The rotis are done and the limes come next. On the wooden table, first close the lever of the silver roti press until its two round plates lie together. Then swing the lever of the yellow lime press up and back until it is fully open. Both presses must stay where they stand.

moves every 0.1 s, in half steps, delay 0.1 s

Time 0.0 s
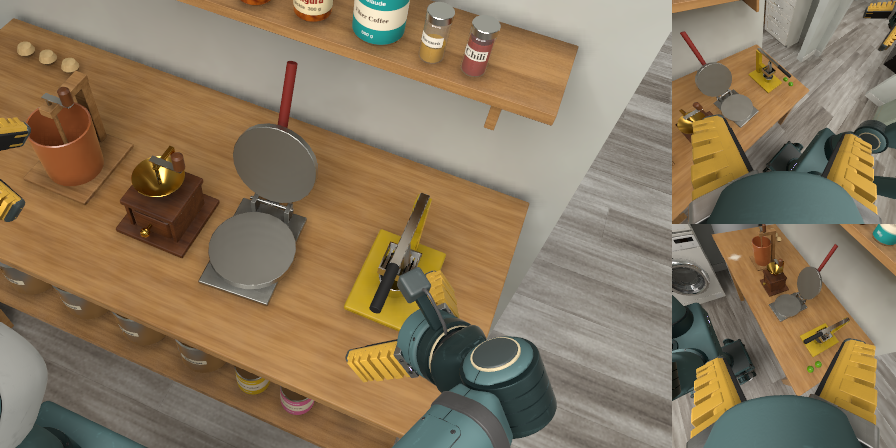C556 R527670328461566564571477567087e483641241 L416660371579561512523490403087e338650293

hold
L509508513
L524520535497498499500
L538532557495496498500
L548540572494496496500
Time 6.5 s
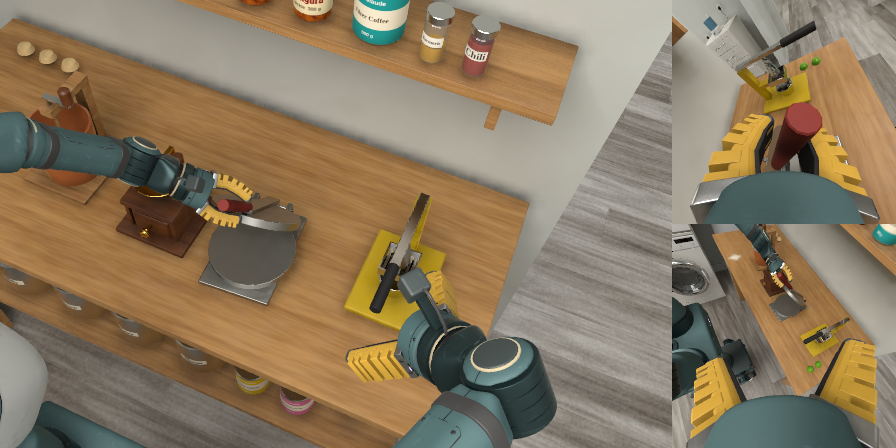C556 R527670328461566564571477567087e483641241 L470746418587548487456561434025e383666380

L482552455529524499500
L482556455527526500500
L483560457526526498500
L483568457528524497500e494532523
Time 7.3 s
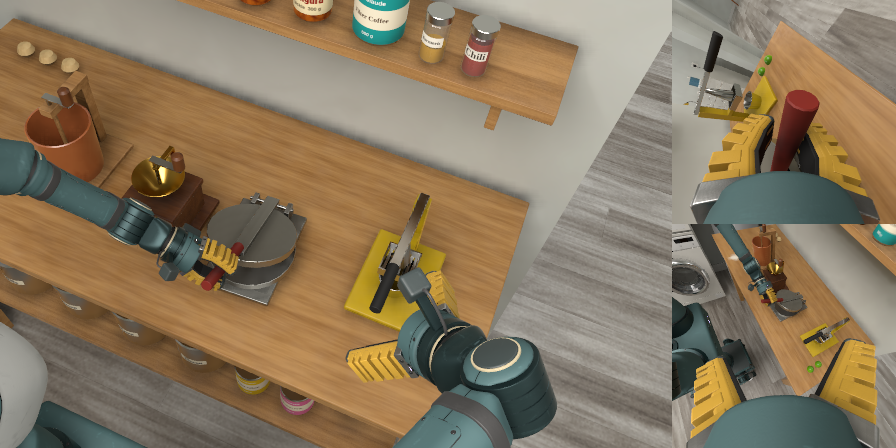C556 R527670328461566564571477567087e483641241 L463775399582552477444581484025e378681390

L492576479525520496500
L495558487517514498500
L498538492512508501500
L498520496507504501500
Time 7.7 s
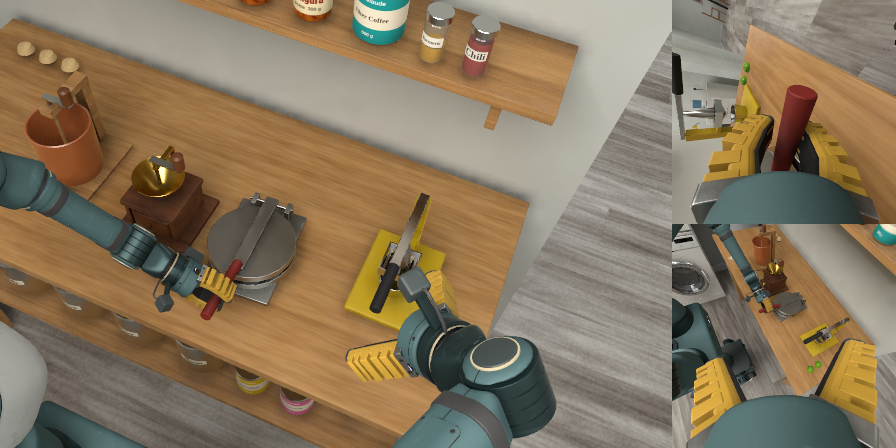C556 R527670328461566564571477567087e483641241 L462789396581554476445583501025e377692395

L499510498504504500500
L499506498
L499506498502502499500
L499508498
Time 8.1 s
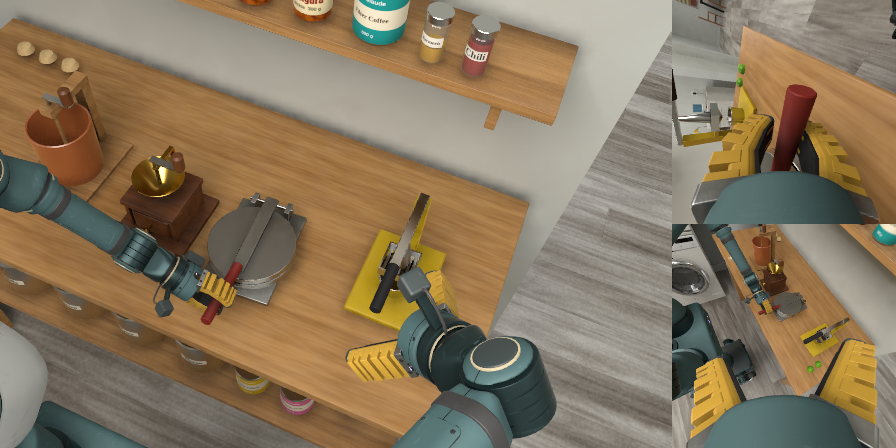C556 R527670328461566564571477567087e483641241 L462791396580554475445583504025e377694395

L499506498503502501522
L499506498
L500508500502500499500
L500506500502500499500
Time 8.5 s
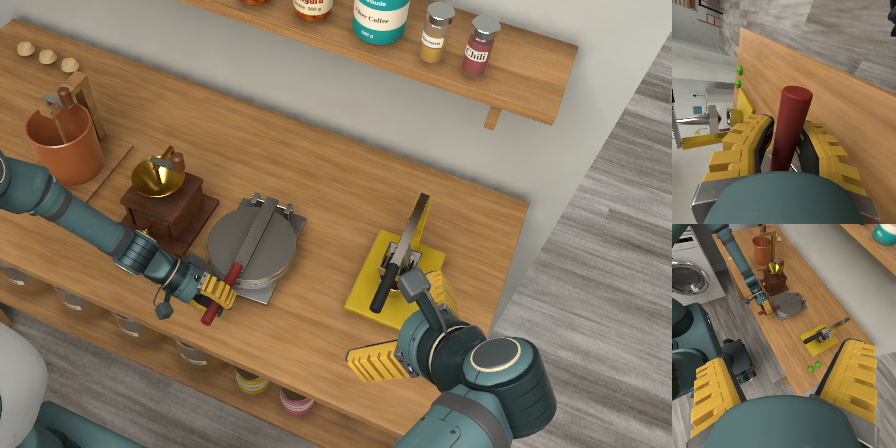C556 R527670328461566564571477567087e483641241 L462792395580554475445583506024e377696396

hold
hold
hold
hold
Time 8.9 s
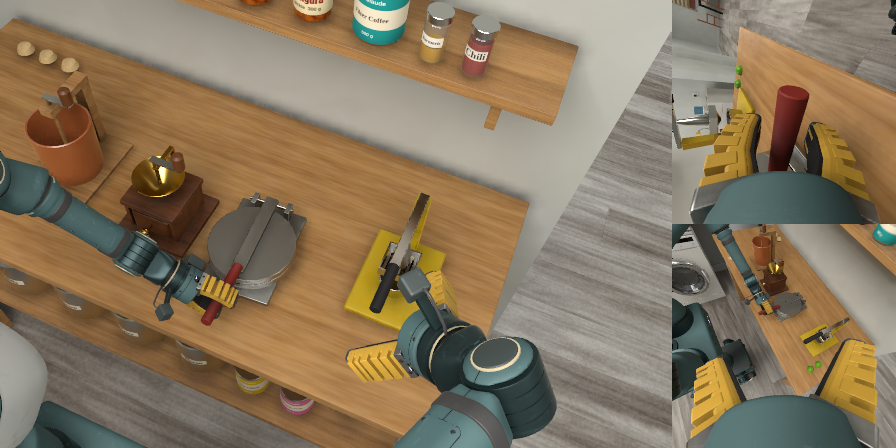C556 R527670328461566564571477567087e483641241 L462792395580555476445583507048e376696396

hold
R509516518504492495500 L479486506
R519536537509482491500 L455470514
R525552554513476487500 L435456522
R529558562514472484500 L426450522
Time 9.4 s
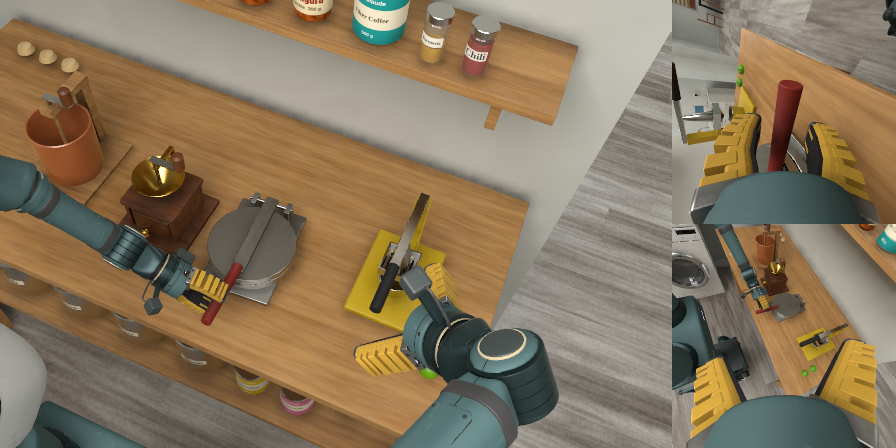C556 R531676335458565563561469573087e489640247 L454787398580555476445583507048e372689393

R530562563515470481500 L419446521
R530564563517470480500 L416446520
R529562562517472480500 L423452517
R527560558515472481500 L435460513
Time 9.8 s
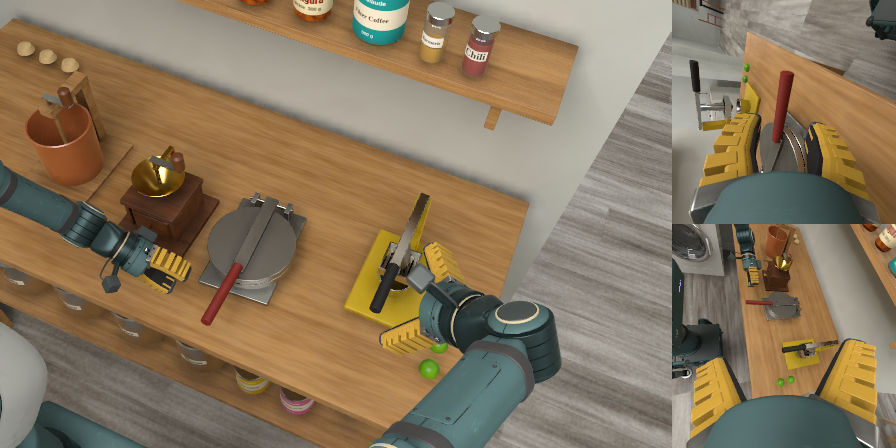C556 R537689349453564561539453579087e501640261 L436776402580555476445583507048e365677384

R526562556515472481500 L459476507
R525562554517472480500
R525562554517472480500 L500500500
R522564552517472480500
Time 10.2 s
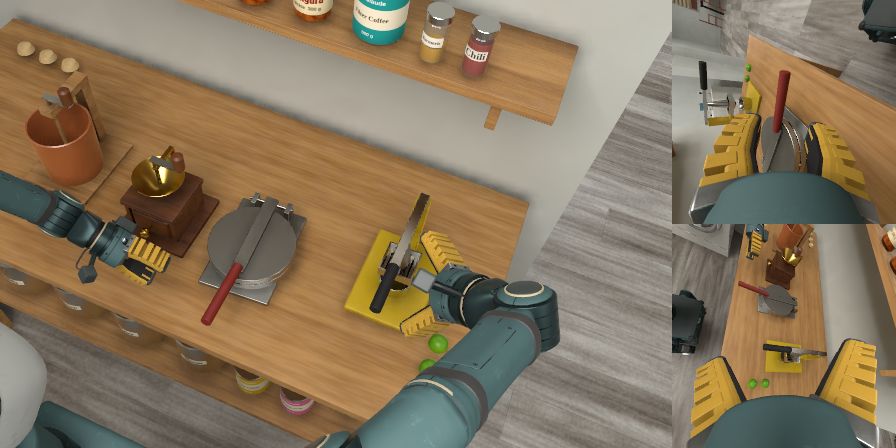C556 R543703361449564558513440579087e511644277 L431772403580555476445583507048e363674381

R518562549518474482500
R518562549518472482500
R519562546517472480500
R515562544517474480500
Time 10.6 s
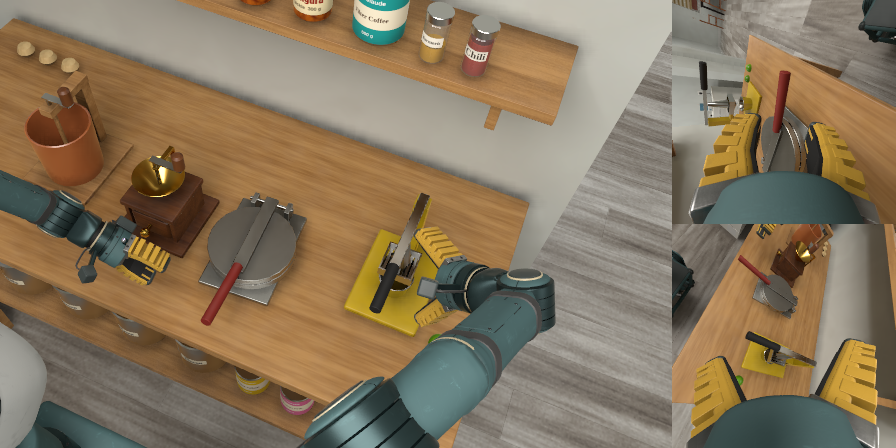C556 R547717372446564555488430570087e519650291 L431772403580555476445583507048e363674381

R514562540520474481500
R511562539520472481473
R509562536520474481500
R507562532520474481500
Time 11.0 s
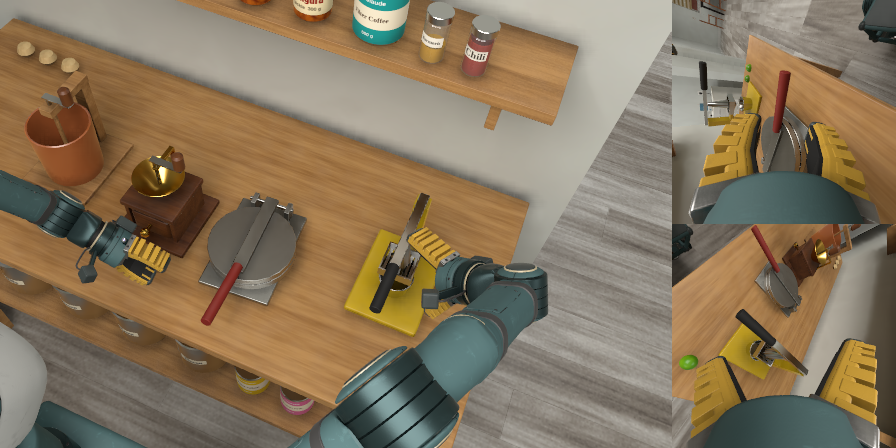C556 R549730380444564553465424555087e526658301 L431772403580555476445583507048e363674381

R506562529520474481500
R502562526519474484500
R502556521517476485500
R499548516516478487500
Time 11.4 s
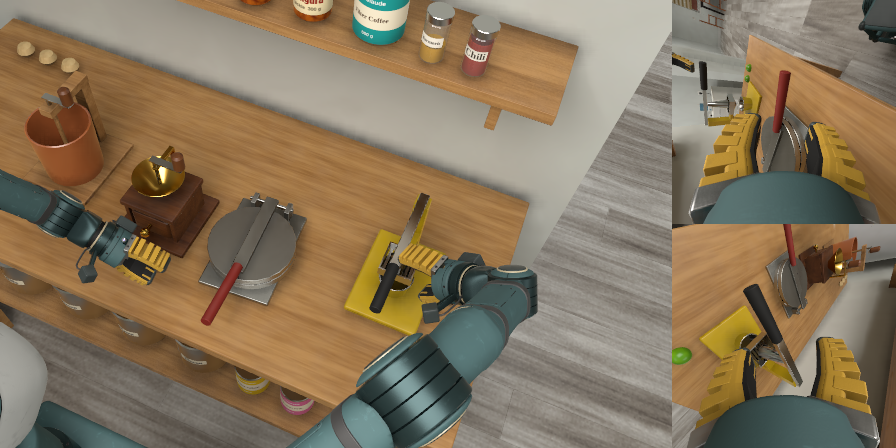C556 R550744386442564550446424535061e532667308 L431772403580555476445583507048e363674381

R498532510512486492500
R496520506506492495500
hold
R500502500502500499500
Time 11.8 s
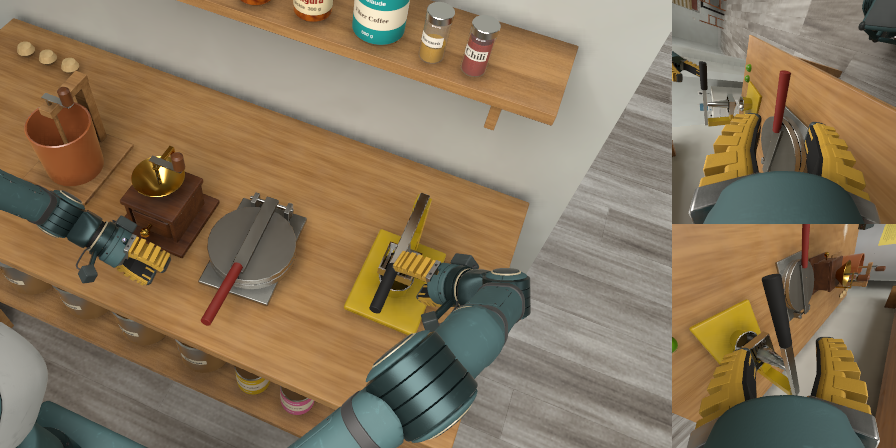C556 R550748388441564550440424526061e534670310 L431772403580555476445583507048e363674381

hold
R502500499500500500500
R500500500
R496504502500500500483
R480522517
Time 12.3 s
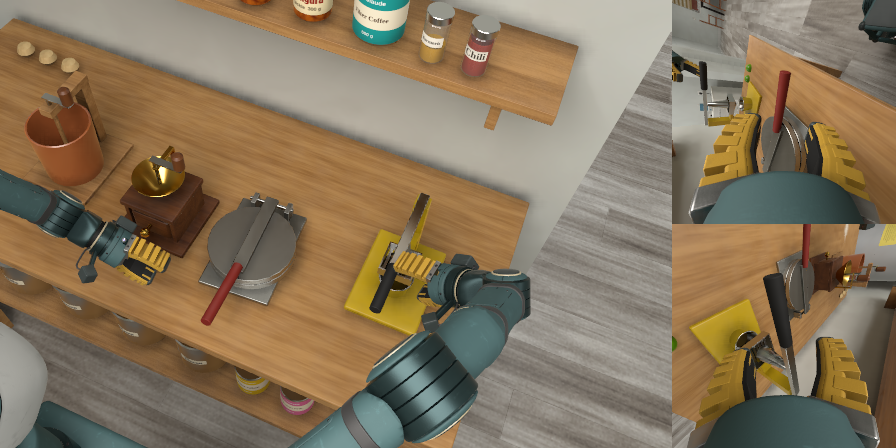C556 R550749388441564550440424526061e534670309 L431772403580555476445583507048e363674381

R462540531500500500469
R457544535
R464536530500500500468
R475524522
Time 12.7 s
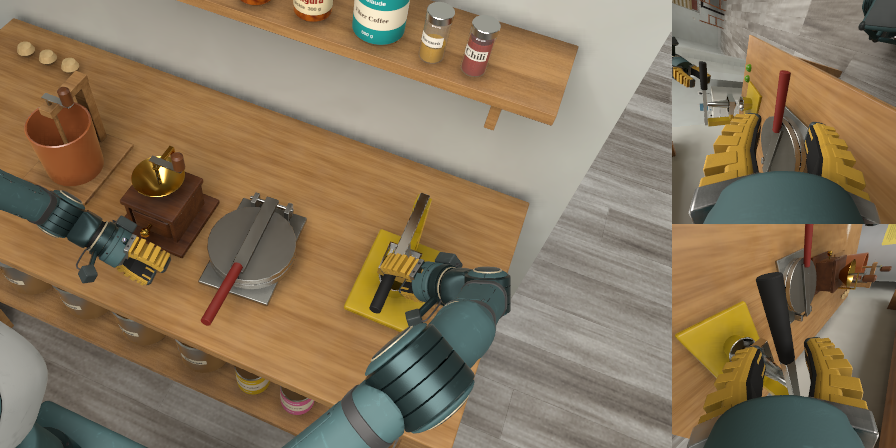C556 R543756394441564550440424526026e534674315 L431773403580555476445583507048e363674381

R486516512
R494504505499502503500
R496494502498502505500
R500480500495504512500
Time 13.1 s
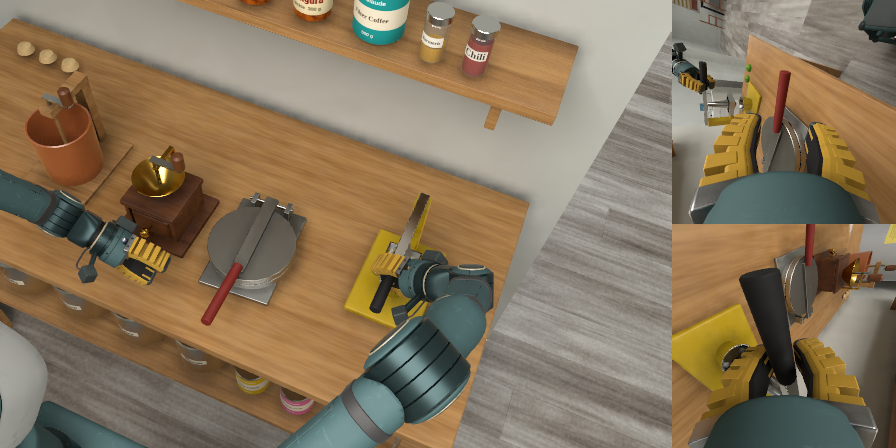C556 R540759396441563550441423527024e534675316 L431772403580555476445583507048e363674381

R501468502494506519500
R503456505491508527500
R502448508487510531500
R503448510485512532500
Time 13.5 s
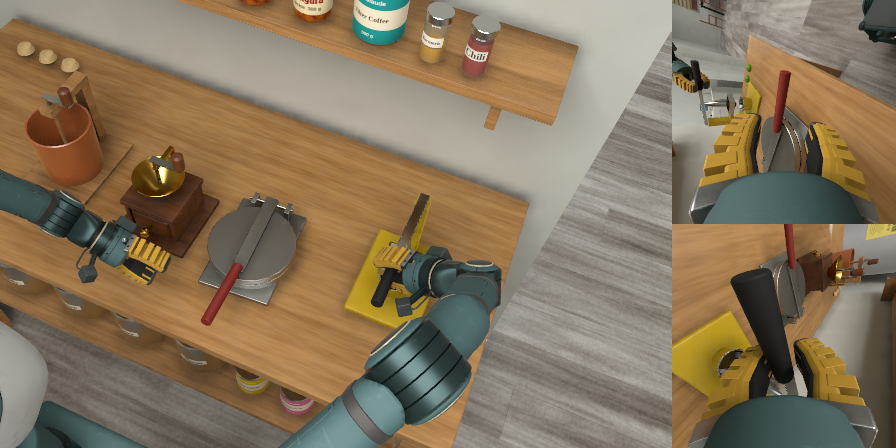C556 R540751397434556550456417534024e534675316 L431772403580555476445583507048e363674381

R503448514483512533500
R504448516482512531500
R505450520482514531500
R506452521482514531500
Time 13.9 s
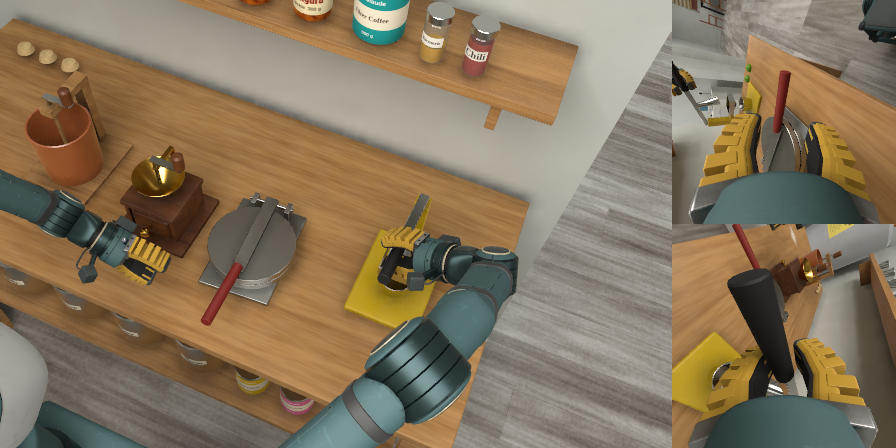C556 R541740399426545550480415549024e534676317 L431772403580555476445583507048e363674381

R509454522481514530500
R511454526479514529500
R511456530479516529500
R512460532480516528500
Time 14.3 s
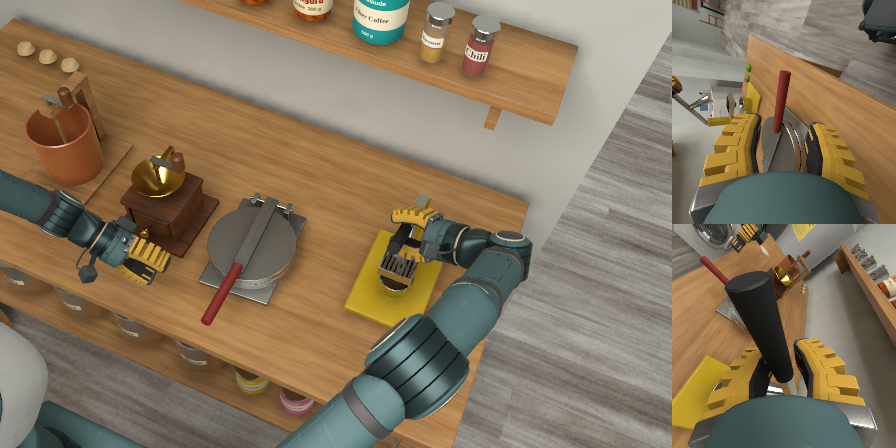C556 R543730405422536551505422562024e534678319 L431772403580555476445583507048e363674381

R513462534481516528500
R514464536478518527500
R515466537478518527500
R517468538478520527500
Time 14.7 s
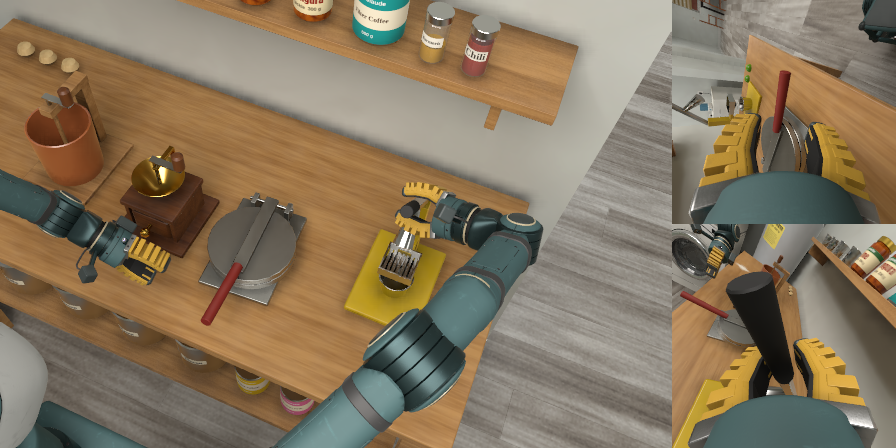C556 R546722412422529556528436572024e534681323 L431772403580555476445583507048e363674381

R517472538480520526500
R518474540480522526500
R519478542479522524500
R519480542480522523500
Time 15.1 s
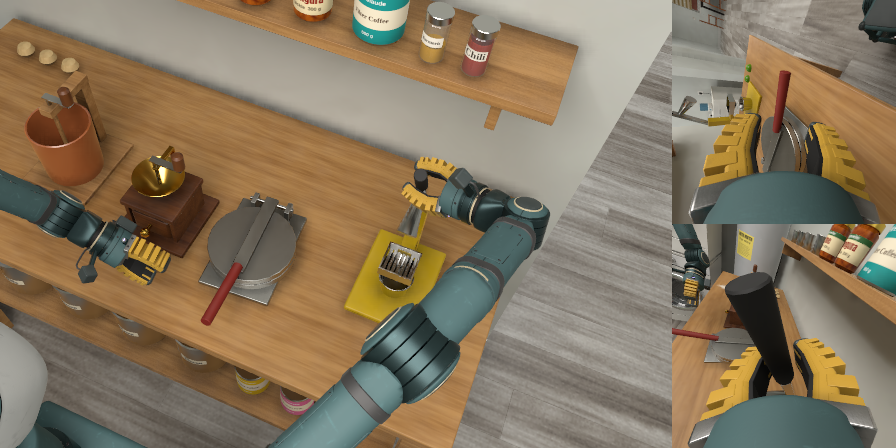C556 R550716420426523563550456574024e534686326 L431772403580555476445583507048e363674381

R518482545480524523500
R520486544481524525500
R521488545481526525500
R521490545483526524500
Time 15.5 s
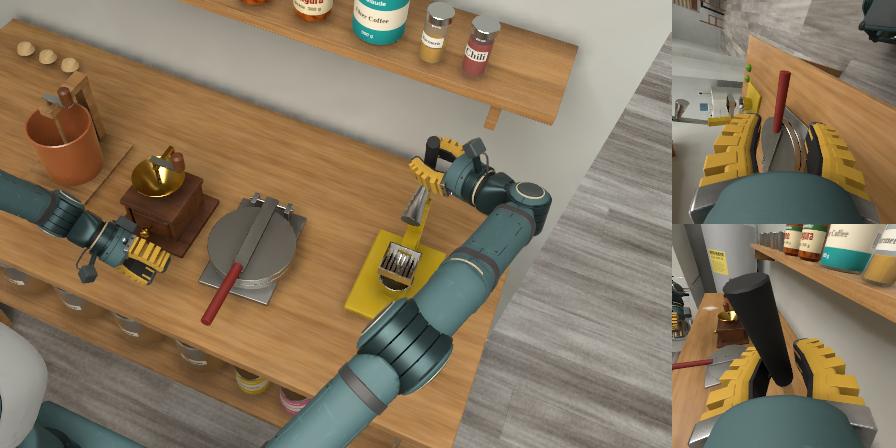C556 R554712429434521572568477569024e533690331 L431772403580555476445583507048e363674381

R521492545484528522500
R522496547484530522500
R521498545486530521500
R522502543488528520500
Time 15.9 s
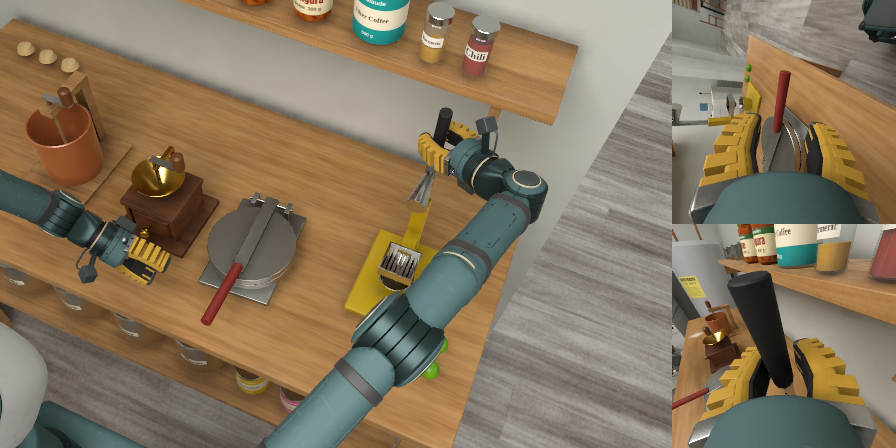C556 R558711439446520582584498555024e531694335 L431772403580555476445583507048e363674381

R520504539490526516500
R515504535493522513500
R513502525496518509500
R508504516496510506500
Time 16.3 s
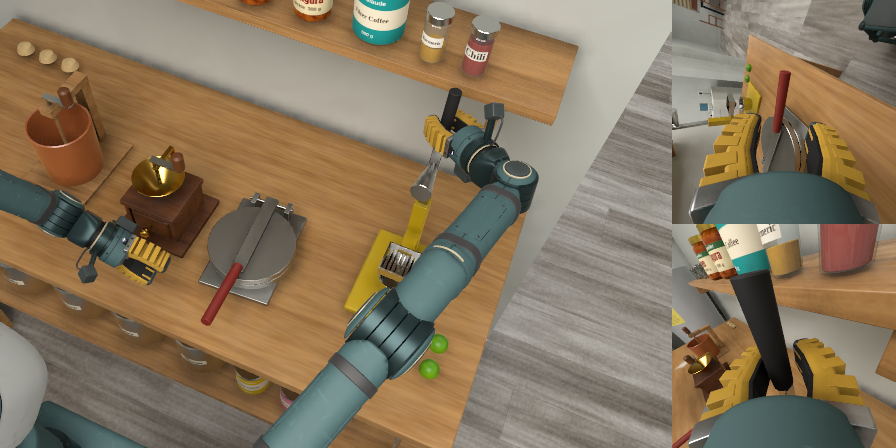C556 R562711447459520589591511539023e529697338 L431772403580555476445583507048e363674381

R505502511497504504500
R505502509497502504500
R504502507499500503522
hold
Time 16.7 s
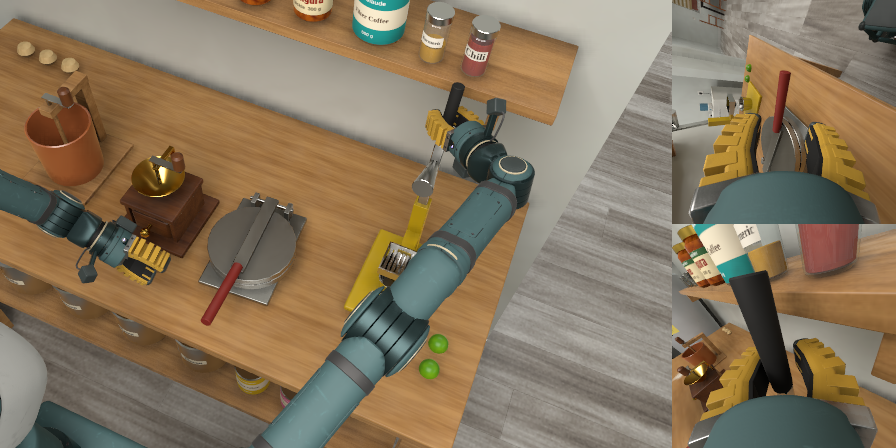C556 R563712450462521590592515536023e529702340 L431772403580555476445583507048e363674381

R503502501500500500500
hold
hold
hold
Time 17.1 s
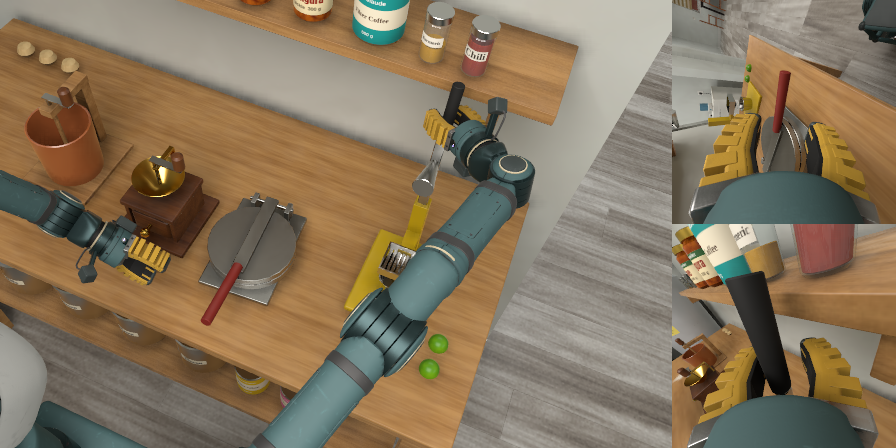C556 R564712450461521590592515536047e529703341 L431772403580555476445583507048e363674381

hold
hold
R511494477
R520488452
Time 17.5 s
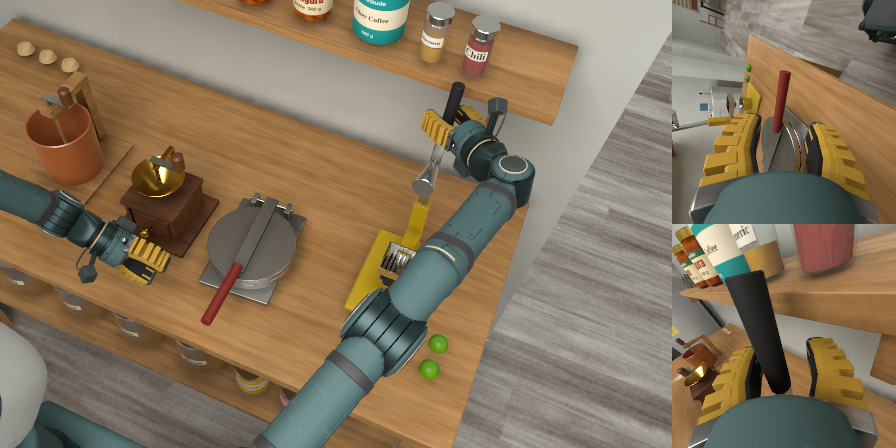C556 R564712450461521590592515536047e530701339 L431772403580555476445583507048e363674381

R532478426
R538478416e516430443
R544476410
R546476414
